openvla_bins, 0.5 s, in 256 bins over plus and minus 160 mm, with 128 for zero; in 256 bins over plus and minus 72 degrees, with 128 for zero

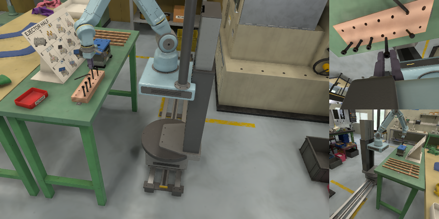R -385 -228 1270, -5 77 64, 14 -63 77, 12. Base. Camera 1597, 4 -77 -63

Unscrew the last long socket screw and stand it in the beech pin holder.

127 138 129 127 129 127 25 128 128 128
